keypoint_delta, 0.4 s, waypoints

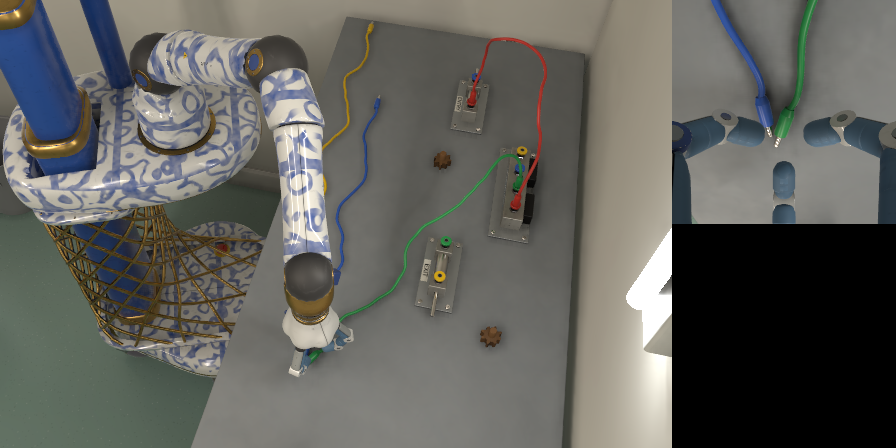R -41 1138 536, -1 100 0, 59 1 -81, 33, tips 0 -25 132, 21 12 133, -21 12 132. Base. Camera 1174, 0 82 58, 100 0 0

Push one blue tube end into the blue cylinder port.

R507526500497500502507500498t500500500i499500501m500500500 B500500500
